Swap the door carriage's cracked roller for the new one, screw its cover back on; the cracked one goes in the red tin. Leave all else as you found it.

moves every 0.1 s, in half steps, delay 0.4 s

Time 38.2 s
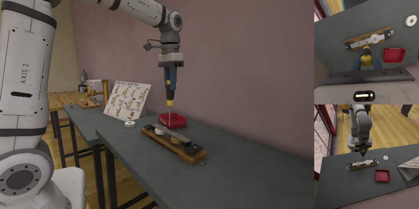C514 R514523398502600499476501597031e442458339

R500500500501618502500
R500500500500604500500
R497500499500586500500
R497498499500554500500
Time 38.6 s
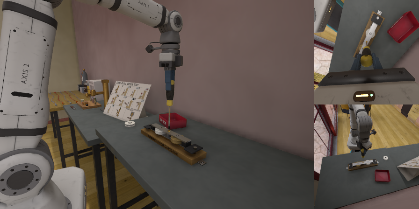C514 R514523398501600498556500583031e443458339

R500500500500524500500
hold
hold
hold
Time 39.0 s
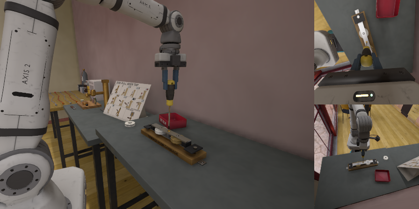C514 R514523398500600498594501534031e443459339

R499502498
R499504498
R499510498
R500512500500494500500
R500510500501464497500
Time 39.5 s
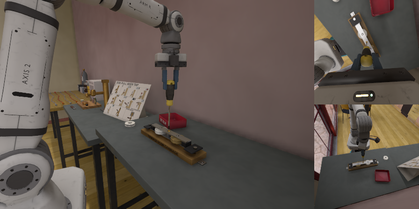C514 R514523398500600498597501524031e443459339

R500506500500430500500
R502504499500402500500
R503504501500388500500
R500504500500380500500
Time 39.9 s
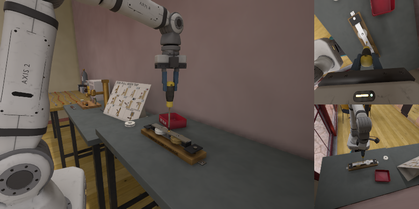C514 R514524397500600498596500527031e443458339

R500504500500378500500
R500504500500378500500
R500504500500380500500
R501504502497380499500
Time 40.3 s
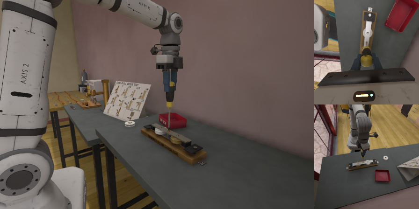C514 R514524397501600499557500582031e442458339

R501504502497380499500
R500504500498378501500
R499504498500378500500
R499504498499378498500
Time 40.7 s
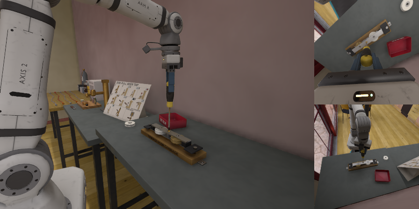C514 R514524398502600501467500595031e442458338

R498504501497380499500
R500504500497380499500
R500504500497380499500
R499504498499378498500
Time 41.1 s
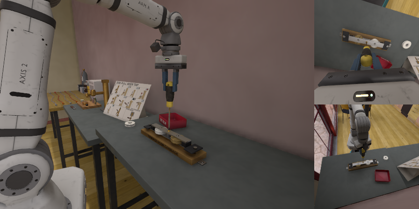C514 R514524398501600502408500539031e442458338

R499504498497378499500
R502504499497380499500
R502504499497380499500
R501504497499378498500
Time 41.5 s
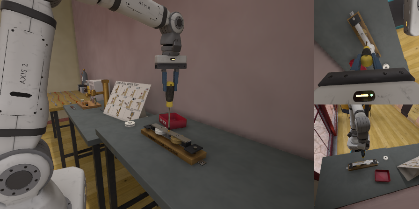C514 R513524398500600502409501458031e442458338

R501504497499378498500
R502504499499380498500
R502504499497388499500
R502504499499426498500
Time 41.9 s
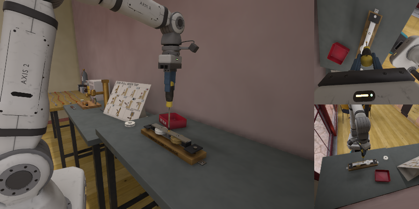C514 R513524398498600501471501404031e443458339

R500504500499468498500
hold
hold
R502504499
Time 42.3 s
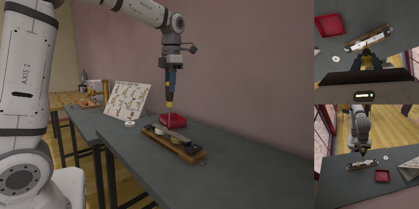C514 R513524398498600500538501408031e443459339

R502500499
R502492499
R502488499500524500500
R500490500500568500500
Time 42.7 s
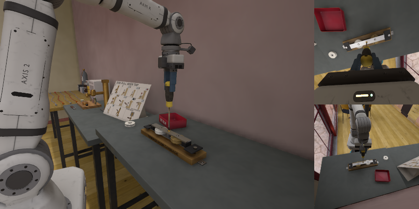C514 R513524397499600500544500410031e443458339

R500496500500604500500
R501498502498618501500
R500498500500620500500
R500500500500620500500
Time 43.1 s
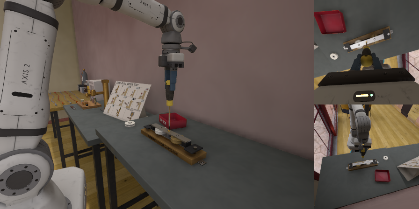C514 R514523397498600500533501406031e443459339

R500500500500618500500
R500500500501618502500
R500500500501620502500
R500498500500620500500
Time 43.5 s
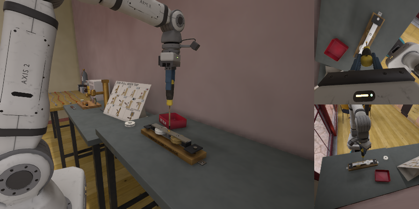C514 R514522398499600501454500411031e443458339

R500498500500620500500
R500500500500620500500
R500500500500620500500
R500500500500620500500
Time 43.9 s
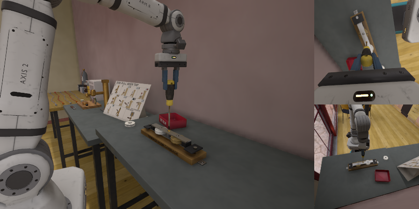C514 R514523398500600502401500484031e442458338

R500498500501620502500
R500498500501618502500
R500500500500618500500
R500500500500620500500
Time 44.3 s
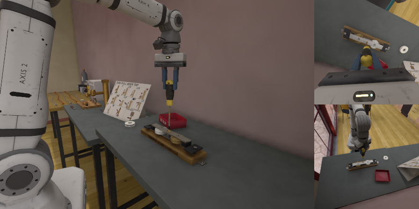C514 R514523398501600501422501563031e442458338

R499500498500620500500
R499500498500620500500
R500500500500620500500
R500498500500620500500
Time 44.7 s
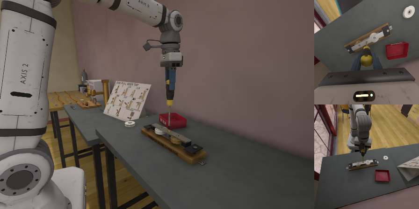C514 R514523398502600500484500599031e442458338

R500498500500612500500
R500500500500600500500
R500500500502572499500
R499500498502536499500
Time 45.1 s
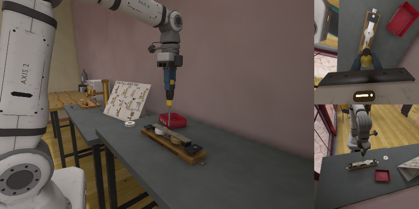C514 R514522398501600499571500571031e442458339

R499500498500510500500
hold
hold
R500508500
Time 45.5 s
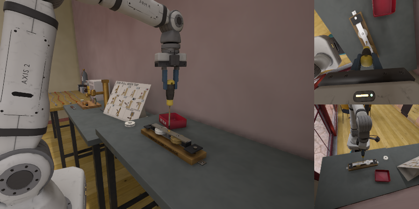C514 R514522397501600499596500527031e443458339

R498514501500494500500
R500514500500468500500
R500506500500436500500
R500504500500406500500
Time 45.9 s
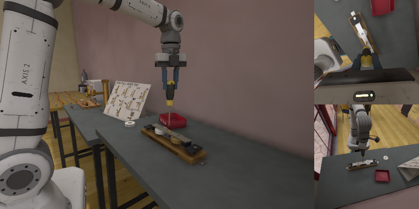C514 R514523397500600498596500526031e443458339

R501504502500388500500
R501504502500380500500
R500504500500380500500
R500504500500380500500
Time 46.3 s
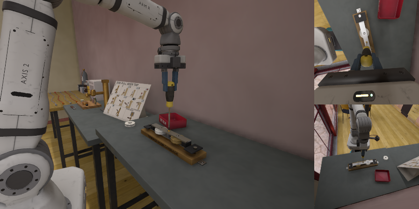C514 R514524397501600499585500553031e443458339

R500504500500378500500
R501504502498378501500
R500504500497380499500
R500504500499380498500
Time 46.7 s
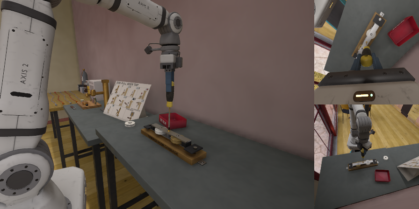C514 R514524398502600500519500598031e442458338

R500504500500378500500
R500504500498378501500
R500504500497380499500
R500504500499380498500
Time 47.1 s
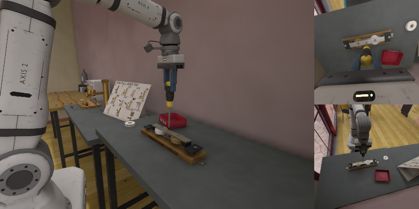C514 R514524398502600501440500580031e442458338

R500504500500378500500
R500504500500378500500
R500504500499380498500
R499504498499380498500
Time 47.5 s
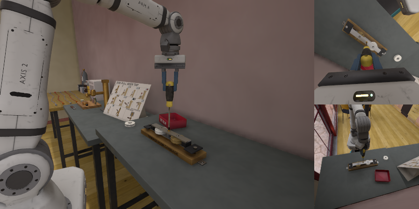C514 R513524398500600502400500498031e442458338

R500504500499378498500
R502504499500378500500
R502504499500378500500
R500504500499380498500
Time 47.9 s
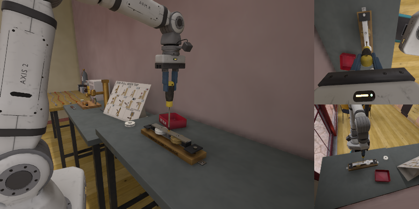C514 R513524398499600502434500425031e443458338

R500504500499388498500
R500504500499426498500
R502504499500468500500
hold
